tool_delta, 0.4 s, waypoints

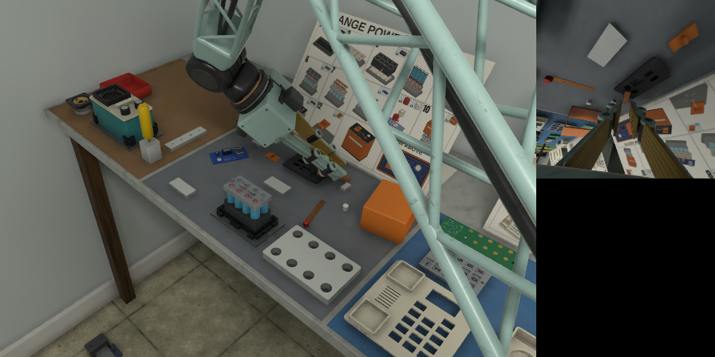R 149 602 775, 70 71 3, 10 -14 99, 20. Camera 643, 1 64 77, 100 -1 0

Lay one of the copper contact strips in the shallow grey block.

R505499505501500501500
